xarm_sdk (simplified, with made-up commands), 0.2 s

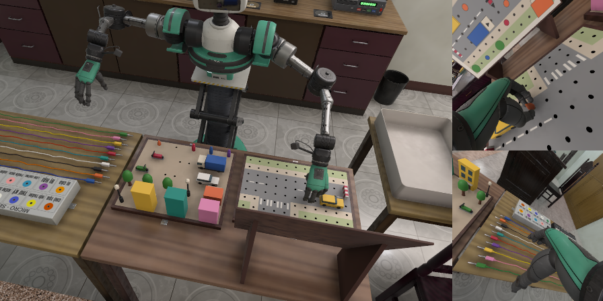R 460 -422 1024, 1 0 -100, 98 -17 1, 96, tips 15 -12 123, 21 106 124, 4 106 125, -13 107 122, -28 104 102. L 614 483 846, 1 0 -100, -100 -3 -1, 14, tips 14 -31 124, 22 -61 126, 4 -59 126, -10 -43 56, -22 -42 51. Base. Camera 1331 264 1790, -67 -10 -73, -21 98 5
right.set_servo_cartesian([460.0, -422.1, 1023.8, 179.3, 0.0, 80.0])
right.set_gripper_position(850)
right.move_thumb(15.0, -12.1, 123.1)
right.move_index(21.1, 105.7, 124.2)
right.move_middle(4.0, 106.4, 125.3)
right.move_ring(-12.5, 106.7, 121.6)
right.move_little(-28.1, 104.4, 102.2)
left.set_servo_cartesian([614.4, 483.0, 845.8, -179.3, 0.0, -88.3])
left.set_gripper_position(120)
left.move_thumb(13.9, -31.4, 124.1)
left.move_index(22.4, -60.7, 125.7)
left.move_middle(3.8, -59.2, 125.7)
left.move_ring(-10.3, -43.0, 55.9)
left.move_little(-21.6, -41.8, 51.0)
base.move(0.0, 0.0, 0.0)

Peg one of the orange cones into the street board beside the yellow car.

right.set_servo_cartesian([460.0, -422.1, 1023.6, 179.3, 0.0, 80.0])
right.move_thumb(14.9, -12.0, 123.1)
right.move_index(21.1, 105.6, 124.3)
right.move_ring(-12.6, 106.7, 121.6)
right.move_little(-28.2, 104.3, 102.2)
left.set_servo_cartesian([614.5, 483.1, 856.3, -179.3, 0.0, -88.3])
left.set_gripper_position(219)
left.move_thumb(14.1, -26.4, 124.1)
left.move_index(23.1, -66.8, 125.7)
left.move_middle(4.7, -66.0, 125.7)
left.move_ring(-10.3, -41.4, 61.7)
left.move_little(-21.2, -40.2, 55.7)
